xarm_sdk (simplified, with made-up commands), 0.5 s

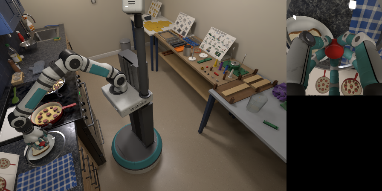R 668 82 271, 0 0 -100, 85 53 0, 29, tips 0 -22 146, 21 -7 147, 13 18 147, -13 18 147, -21 -7 146. Base. Camera 393 885 1125, -38 -61 -70, -81 58 -7
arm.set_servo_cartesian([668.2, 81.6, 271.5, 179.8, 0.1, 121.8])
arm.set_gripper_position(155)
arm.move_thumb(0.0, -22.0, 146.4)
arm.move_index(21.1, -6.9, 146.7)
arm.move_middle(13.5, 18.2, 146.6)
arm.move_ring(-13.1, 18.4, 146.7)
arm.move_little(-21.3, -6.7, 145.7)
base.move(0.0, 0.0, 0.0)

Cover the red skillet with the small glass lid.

arm.set_servo_cartesian([648.7, -39.3, 272.1, 180.3, -0.2, 110.0])
arm.set_gripper_position(75)
arm.move_thumb(0.0, -0.3, 133.6)
arm.move_index(-7.9, 3.0, 127.7)
arm.move_middle(-4.7, -6.6, 127.6)
arm.move_ring(5.7, -6.6, 127.7)
arm.move_little(5.4, 1.8, 127.9)
base.move(0.1, -0.1, 0.0)
